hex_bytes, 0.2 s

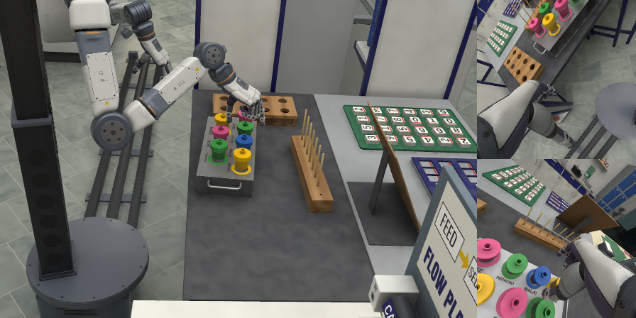R 76 772 1308, 3 100 0, 99 -3 -13, 54, tips 15 1 124, 15 95 126, 6 44 75, -10 40 66, -21 39 59. L -240 823 1630, -28 96 10, -91 -29 28, 96, tips 15 12 123, 21 -106 124, 4 -106 125, -13 -107 122, -28 -104 102. Base. Camera 953, 4 57 82, 100 -7 0

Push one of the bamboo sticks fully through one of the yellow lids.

8BA9427BA7E380671E91680885877A7FF7C57C2800800800800800800800800800800800800800800800000800800800800800800800800800800800800800800800800800800
